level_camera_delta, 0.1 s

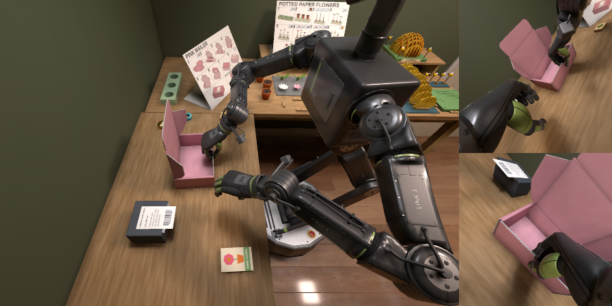R -54 702 558, 1 100 2, -96 1 -29, 0, tips 17 41 124, 23 54 126, 3 50 125, -12 48 121, -27 49 109. L 25 610 340, -14 99 9, 84 16 -52, 43, tips 15 -18 125, 21 -76 126, 4 -76 125, -12 -77 122, -28 -79 110. Base. Camera 1533, 2 77 63, 100 -2 0

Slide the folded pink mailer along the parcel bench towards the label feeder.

R501499500500500500500t496529485i496481491m501492496r500498499l500501500 L502499500500500500499t500500500i500501500m500500500r500500500l500500500 B522492509
